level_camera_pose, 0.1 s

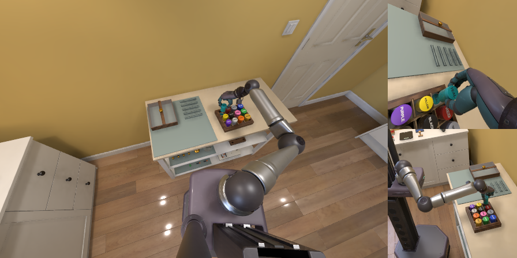R 212 698 609, 0 100 0, -88 0 48, 27, tips 14 25 124, 24 67 125, 5 66 125, -10 43 56, -22 41 51. Base. Camera 812, 0 86 51, 100 0 0
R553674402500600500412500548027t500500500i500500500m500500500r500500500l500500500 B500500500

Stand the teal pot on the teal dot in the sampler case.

R553684402500600501412499548013t506540482i497478492m500479491
